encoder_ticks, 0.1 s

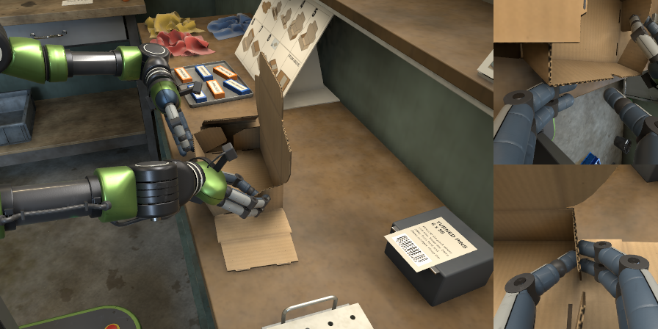R joints -11 -14 91 63 -34 39, 532 -101 36, 83 -2 -56, -2 -100 0, 0, tips 0 -4 143, 12 9 146, -12 9 147. L joints 13 -6 84 81 -98 63, 431 91 52, 20 -67 -71, -15 -74 66, 31, tips 0 40 147, 12 -7 146, -12 -9 147. Torso joints 757. Base. Camera 343 -656 554, 23 77 -60, 96 -29 0
1921,1889,3082,2768,1666,2487,0,0,-4,143,12,9,146,-12,9,147,2194,1979,3006,2970,935,2760,31,0,40,147,12,-7,146,-12,-9,147,757,0,0,2048

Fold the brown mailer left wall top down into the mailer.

1923,1893,3074,2765,1658,2493,0,0,21,126,12,-14,135,-12,-15,134,2193,1984,3003,2971,936,2762,31,0,40,147,12,-7,146,-12,-8,147,756,0,0,2048
